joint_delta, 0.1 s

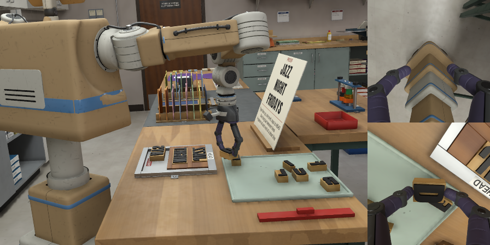R joints 105 65 -118 118 -74 -3 79, 310 -402 72, 0 -1 -100, 47 89 0, 45, tips 0 -31 146, 0 31 146. L joints 116 46 -122 132 -69 4 -53, 299 298 117, 0 1 -100, 71 -70 0, 56, tips 0 37 146, 0 -36 147. Torso joints 501. Base. Camera -758 -905 467, 82 51 -25, 52 -86 -6

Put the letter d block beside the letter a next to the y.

R488404513537516500489485t500512498i500483496 L503501501502499503501501t500500500i500500500 T498 B500500500
